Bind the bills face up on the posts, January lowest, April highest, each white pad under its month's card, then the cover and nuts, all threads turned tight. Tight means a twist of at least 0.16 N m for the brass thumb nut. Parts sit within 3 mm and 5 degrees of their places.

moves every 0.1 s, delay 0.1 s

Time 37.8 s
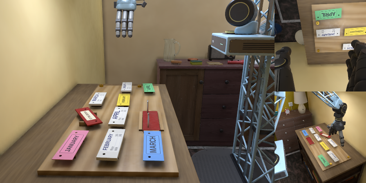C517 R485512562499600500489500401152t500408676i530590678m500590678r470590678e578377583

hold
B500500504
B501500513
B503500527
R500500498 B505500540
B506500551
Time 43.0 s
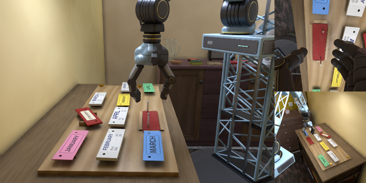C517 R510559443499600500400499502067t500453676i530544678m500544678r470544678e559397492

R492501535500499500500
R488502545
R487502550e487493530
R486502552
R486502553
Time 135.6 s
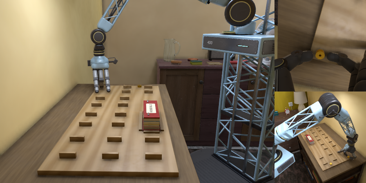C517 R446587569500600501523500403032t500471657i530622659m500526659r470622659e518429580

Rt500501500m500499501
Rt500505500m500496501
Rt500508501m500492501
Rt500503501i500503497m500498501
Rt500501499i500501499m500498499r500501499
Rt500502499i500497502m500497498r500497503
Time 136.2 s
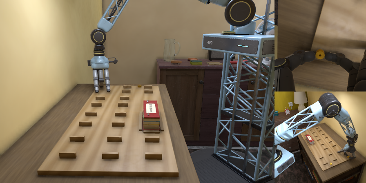C517 R446587569500600500523500403022t500476657i530621660m500521659r470622659e518429581

Ri500494505r500494505
R500503500500500500500i500493506r500492506
R500503501t500502500i500493505m500497500r500492506
Ri500493505r500492506
hold
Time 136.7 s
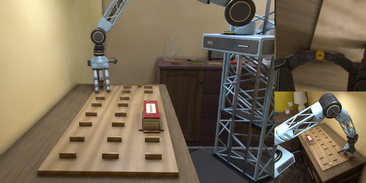C517 R446587568500600499523499403019t500477657i530618663m500519659r470619662e518429582

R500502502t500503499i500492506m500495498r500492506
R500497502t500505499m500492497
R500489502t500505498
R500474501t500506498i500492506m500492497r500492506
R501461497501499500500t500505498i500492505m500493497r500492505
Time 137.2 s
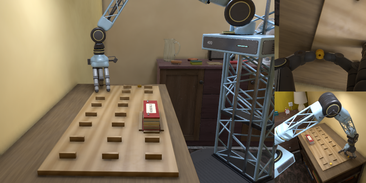C517 R446582569500600500523499403017t500478657i530611668m500518659r470611668e520425582

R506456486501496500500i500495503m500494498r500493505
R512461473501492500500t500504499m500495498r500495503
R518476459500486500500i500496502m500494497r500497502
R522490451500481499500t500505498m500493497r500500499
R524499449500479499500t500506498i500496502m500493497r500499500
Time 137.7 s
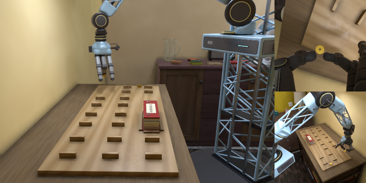C517 R453566553500600500541500409009t500481657i530603673m500514657r470604673e528412575

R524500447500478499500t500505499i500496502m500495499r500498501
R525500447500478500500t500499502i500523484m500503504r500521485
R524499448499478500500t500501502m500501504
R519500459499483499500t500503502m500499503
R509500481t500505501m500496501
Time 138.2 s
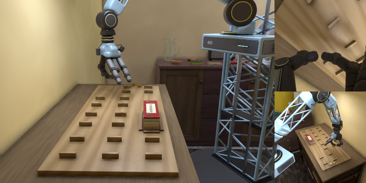C517 R465566527500600501572500431004t500484658i530623659m500512660r470623659e528408564

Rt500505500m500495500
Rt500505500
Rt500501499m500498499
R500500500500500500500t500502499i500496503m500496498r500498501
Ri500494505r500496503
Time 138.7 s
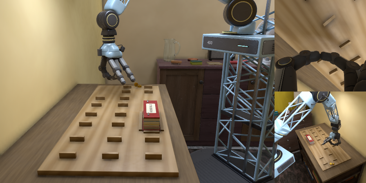C517 R466566526500600500573500432000t500488658i530623658m500508660r470622659e528408564

Rt500502499i500492506r500496503
Ri500493506r500501499
R502498502t500500499i500496503m500499499r500505496
R505495506t500492500i500503498m500508500r500505496
R508494509500507500500t500485500i500508493m500516500r500505496
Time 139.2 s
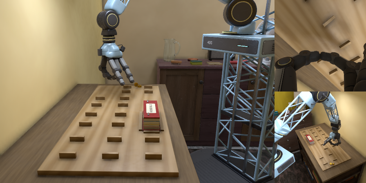C517 R466565527500600500573500432000t500487658i530616664m500510660r470617664e529407564

R510495511500518500500t500484500i500509493m500517500r500505496
R511498511500529500500m500512500r500505496
R511499512500536500500r500505496
R511499513500539500500
R511499512501540500500r500502498
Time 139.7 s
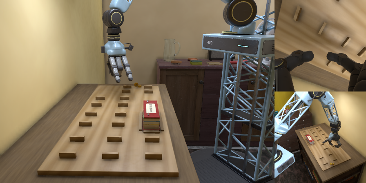C517 R472564533500600500529500404032t500471658i530625657m500527660r470623659e534402560

R511500512501540500500r500502498
R511500512500540500500r500503497
R511500513500540500500
R511499513501540500500
R511499512501539500500
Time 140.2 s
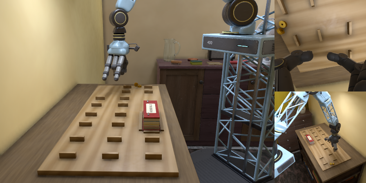C517 R477564540500600500457500410033t500470658i530625657m500527660r470622659e538397553

R511500512500539499500
R511500513500540500500
R511500512500540500500
R511500511501540500500
R511500512501539499500
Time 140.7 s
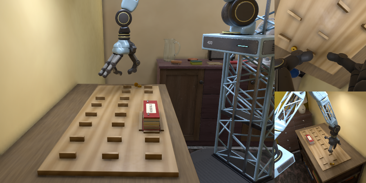C517 R483564546500600500407500462033t500470658i530625657m500527660r470622659e540395547

R511500513501539500500
R510499512500540500500
R511499512500540500500
R511500513501540500500
R511500512501539500500
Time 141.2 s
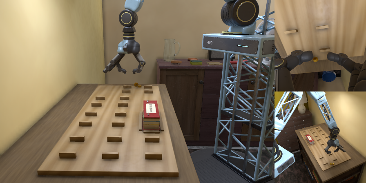C517 R489564553500600500406500534033t500470658i530625657m500527660r470622659e542393541

R511500512500539500500
R511500512500540500500
R511501513501540500500
R511501512501540499500
R510502512501539500500
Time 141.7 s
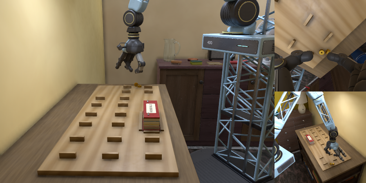C517 R495564559500600500454500589033t500470658i530625657m500527660r470622659e543393536

R510503512500539500500
R511504512500540500500
R510506511500540500500
R508509510501539500500
R507515508501533499500
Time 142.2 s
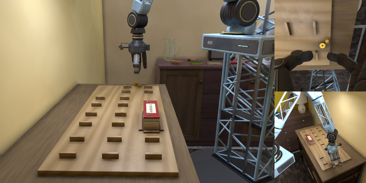C517 R500567565500600500525500597033t500470658i530625657m500527660r470622659e541396531

R505521506500524500500
R503522504500514500500
R502519502
R501512499
hold
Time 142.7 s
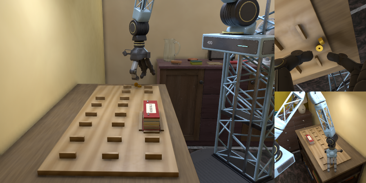C517 R501577567500600500548500588033t500470658i530625657m500527660r470622659e534402533

hold
R500500500
hold
R500502500
R500506499
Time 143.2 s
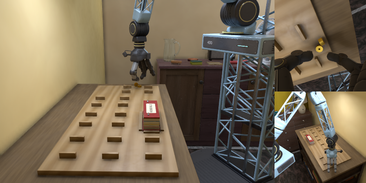C517 R501577567500600500547500588033t500470658i530625657m500527660r470622659e533402533

R501512498
R501517498
R501518498
R500516499
R500512499
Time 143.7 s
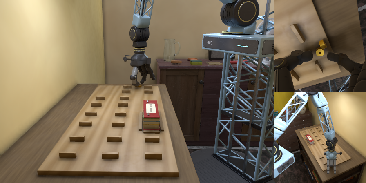C517 R502585566500600500547500588033t500470658i530625657m500527660r470622659e528408537

R500508501
R500505500
hold
hold
Rt500502501m500499501r500502498
Rt500505501m500495501
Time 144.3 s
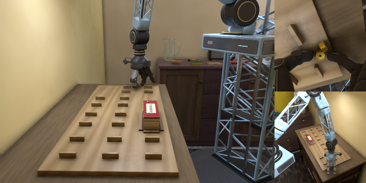C517 R502587566500600500547500588033t500471657i530625657m500527659r470622659e527409539

Rt500509501m500492501
Rt500499500m500500501
Rt500501499i500498502m500498499r500502498
Rt500502499i500493506m500497498r500497502
Ri500492506r500495504
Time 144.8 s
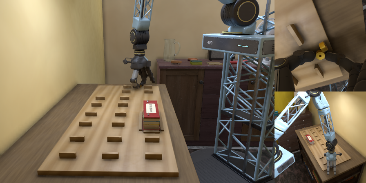C517 R502587566500600500547500588022t500476657i530622659m500521659r470619662e527409539

Ri500492506r500495504
Rt500502500i500492506m500497500r500497502
Ri500492505
Rt500502500i500492505
R500500501t500503500i500492505m500497499r500502499
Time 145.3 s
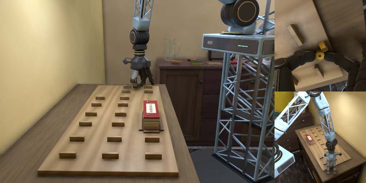C517 R501587566500600500547500588019t500477657i530609669m500519659r470608670e527409539

R500496500i500492505
R500491500
R501485500i500496502m500496499
R500479500t500503499
R500471500
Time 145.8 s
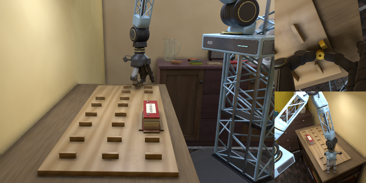C517 R501581566500600500547500588018t500478657i530600674m500519659r470611668e531405535

R501465496500499500500
R501466483500491500500
R501472470500482500500
R502484461501472499500
R503494457501465499500
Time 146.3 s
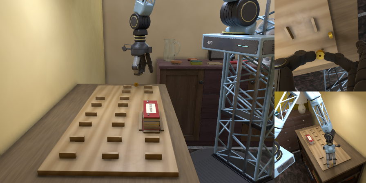C517 R502566555500600500525500597017t500478657i530600674m500519659r470611668e544394525

R503499455500462499500
R502500456499461500500
R503500456499461500500
R503500456499462500500
R502500455499462500500
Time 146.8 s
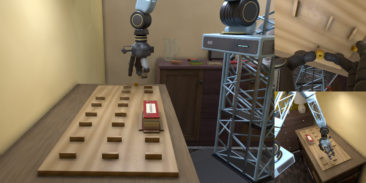C517 R504566532500600500456500590017t500478657i530600674m500519659r470611668e549392519

R503500456499462500500
R503500456500462500500
R503500456500463500500
R502500455499463499500
R502500456499462499500
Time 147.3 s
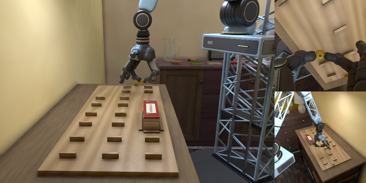C517 R505566508500600500409500540017t500478657i530600674m500519659r470611668e552392512

R503500456499462500500
R503500456499462500500
R503500456500462500500
R502500456500462500500
R503500456499463500500
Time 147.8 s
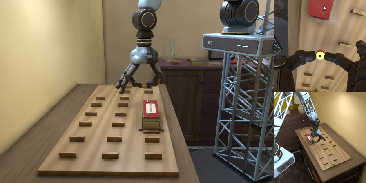C517 R506566485500600501404500471017t500478657i530600674m500519659r470611668e553394506

R502499457499464499500
R502500462499467499500
R502500466499472500500
R502500477499480500500
R501499486499488500500
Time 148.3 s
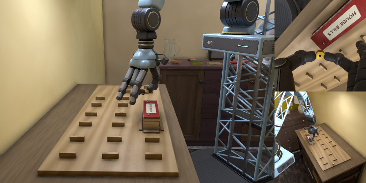C517 R508566466500600500434500425017t500478657i530600674m500519659r470611668e551397502

R500500495500495500500
R500500498
hold
hold
hold
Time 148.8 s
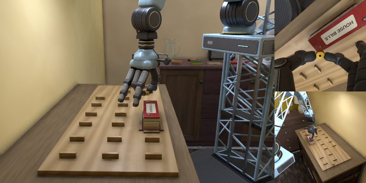C517 R508566465500600500437500422017t500478657i530600674m500519659r470611668e551397502

hold
R501503499
R502507498
R503510498
R503510498
R501508499
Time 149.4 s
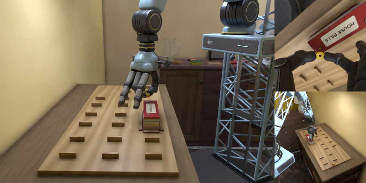C517 R508569464500600500437500422017t500478657i530600674m500519659r470611668e550399499

R500506500
R500505500
R501505500
R500505500
R500504501
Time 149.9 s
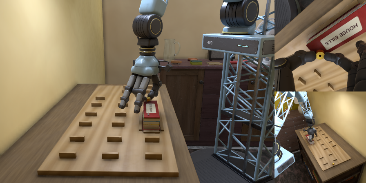C517 R509573464500600500437500422017t500478657i530600674m500519659r470611668e548401498

R500502500
R500501500
hold
hold
R500500500500513500500t500503499i500501499m500494498
R500500501500528500500t500506498m500490496
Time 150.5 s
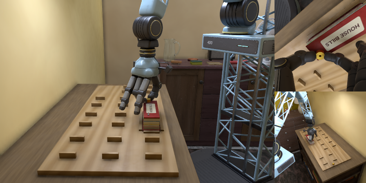C517 R509573464500600500436500423017t500478657i530600674m500519659r470611668e549402497

R500500501500542501500t500508497i500499501m500487494r500499500
R500501501500551501500i500497502r500498501
R500500500500555500500i500495502r500496502
R500500500500555500500r500493504
R500500500501555501500i500497501m500489495r500493504
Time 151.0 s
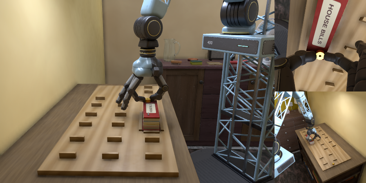C517 R509573464500600500400500497016t500479657i530597675m500518659r470607670e556402488

R500500500501555501500t500507497r500493504
R500500500500555500500m500490495r500494503
R500500501500555500500t500506497
R500500501501555501500m500491496r500497501
R501500500501554501500t500506498r500497501
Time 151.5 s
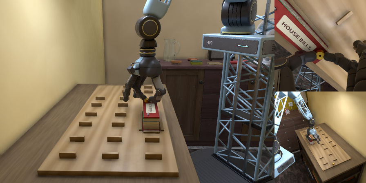C517 R509573464500600500445501583016t500479657i530595676m500518659r470598675e565404476

R500500500500553501500r500497501
R500500500500553500500t500505498
R500500500501552500500m500492496e521513473
R500500500501550500500
R500500500501549501500
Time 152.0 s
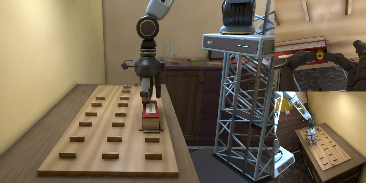C517 R509573464500600500538500593016t500479658i530595676m500518659r470595676e575410463

R500500501500549501500
R500500500500548500500
R500500500500548500500t500505498
R500500501501546500500t500503499m500495498
R501499501501541500500t500501499m500498499e516514483
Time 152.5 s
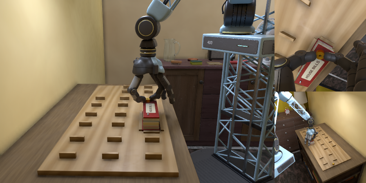C517 R509573464500600500596500529016t500479658i530595676m500518659r470595676e583417453

R500500501500533500500t500499500m500500499
R500500501500519500500m500501500
R501500501500507500500t500499500
Rm500501500
Rt500496500m500503500
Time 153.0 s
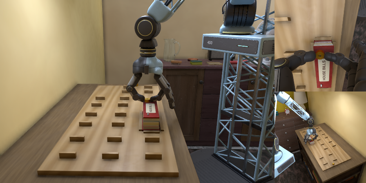C517 R509573464500600500599500489020t500477658i530595676m500520660r470595676e587420450

Rt500494500i500511494m500505500r500511494
Ri500520489m500505500r500519489
Rt500498500i500520488r500520488
R499500500500497500500i500514491r500517488
R499500500500486500500t500501500i500511492r500511492
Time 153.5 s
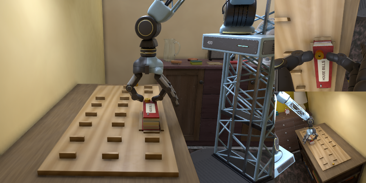C517 R509573464500600500599500490030t500471658i530614665m500525660r470614665e586420450

R500500500500474500500i500508494r500508494
R500500501500463500500i500505496
R500499501500456500500e487487515
R500500500500452499500
R500500500500451499500
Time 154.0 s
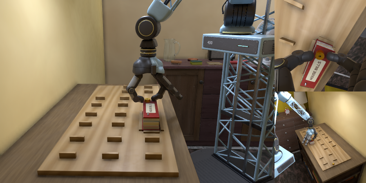C517 R509573464500600500588500548030t500472658i530624658m500525660r470624657e580414457

R500500500499451499500
R500499501499451500500
R499499501499450500500
R499500500500449500500
R499500500500449499500
